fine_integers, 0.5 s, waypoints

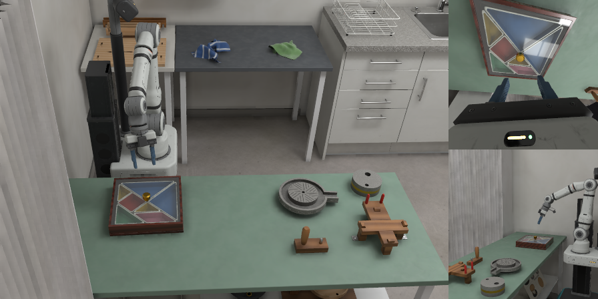R 54 -376 212, 11 -38 -92, 96 28 0, 60. Base. Camera 211 -1860 1419, 8 79 -61, 100 -7 3
5398,-37606,21150,16829,22340,-3455,5997,0,0,0

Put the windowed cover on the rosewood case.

done
